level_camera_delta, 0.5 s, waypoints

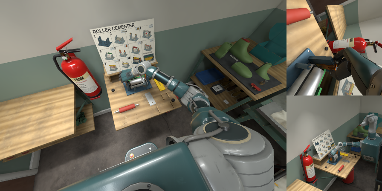R -131 575 483, -23 83 51, -93 -2 -38, 28, tips 15 25 124, 21 68 125, 4 68 125, -13 69 122, -28 71 109. Base. Head -19 59. Camera 689, 0 86 51, 100 0 0

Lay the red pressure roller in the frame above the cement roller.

R500463500500501500499t500500500i500500500m500500500r500500500l500499500 B500500500
